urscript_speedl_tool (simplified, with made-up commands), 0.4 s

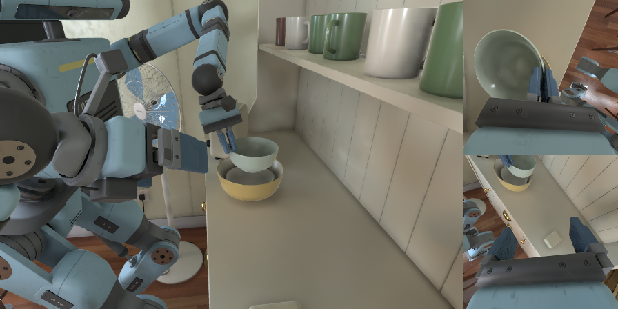R -85 165 311, 57 51 65, 82 -42 -39, 94. L -10 278 615, 30 89 -34, -95 23 -22, 7. Camera 453, -1 43 90, 100 2 0

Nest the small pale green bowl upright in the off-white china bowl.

right: speedl(in_tool([0.000, 0.000, 0.000, 0.00, 0.00, 0.00]), a=5)
right: rq_move(0)
left: speedl(in_tool([-0.112, -0.001, 0.028, 0.03, -0.03, -0.09]), a=5)
left: rq_move(255)
